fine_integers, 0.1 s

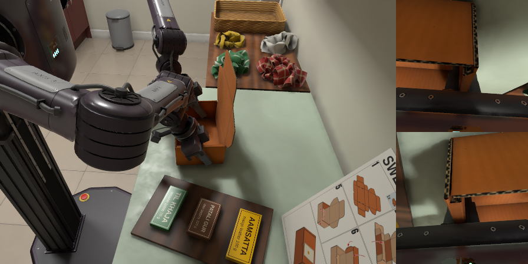R 490 -104 21, 46 0 -89, 0 100 0, 9. L 492 106 27, 51 0 -86, 0 100 0, 9. Base. Camera 420 -657 641, 6 73 -68, 100 -6 1
49048,-10398,2135,57,26590,15,929,49243,10625,2706,23,26026,29,917,0,0,0

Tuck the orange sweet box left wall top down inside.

48982,-10304,1791,-21,26475,51,664,49134,10569,475,-12,26131,-77,625,-1,2,1
